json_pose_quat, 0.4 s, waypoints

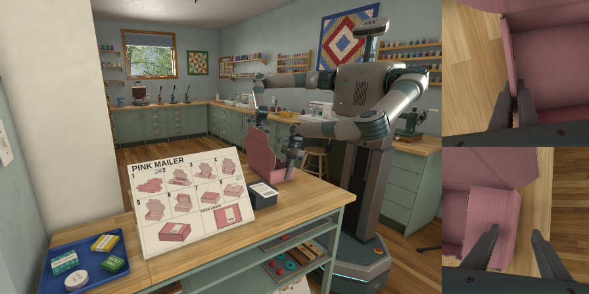R 567 -255 84, 22 26 -94, -7 -96 -28, 58. L 564 -8 25, 21 -1 -98, -7 -100 0, 8. Base. Camera 1344 823 544, -41 -86 -30, -90 44 -1
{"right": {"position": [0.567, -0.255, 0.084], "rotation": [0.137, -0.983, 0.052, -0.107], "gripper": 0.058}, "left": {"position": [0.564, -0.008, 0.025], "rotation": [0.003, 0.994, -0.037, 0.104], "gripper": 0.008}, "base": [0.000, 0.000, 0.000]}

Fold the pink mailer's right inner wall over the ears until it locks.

{"right": {"position": [0.570, -0.222, 0.070], "rotation": [0.128, -0.985, 0.052, -0.108]}, "left": {"position": [0.564, -0.009, 0.025], "rotation": [0.006, 0.994, -0.036, 0.103], "gripper": 0.000}}
